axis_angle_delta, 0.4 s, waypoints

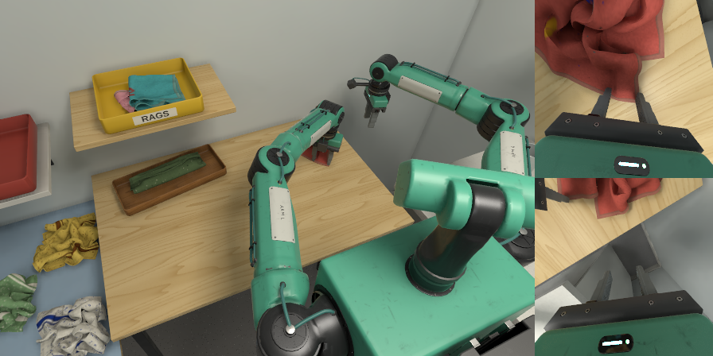R 697 -378 114, 0 0 -100, 94 -33 0, 46. L 667 -179 14, 0 1 -100, -69 -72 0, 46. Base. Camera -93 360 921, 62 -26 -74, -39 -92 1

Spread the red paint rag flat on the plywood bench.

right position: 0.0 0.0 0.0
left position: 0.0 0.0 -0.3; gripper: 4.3
base: 0.0 0.0 0.0
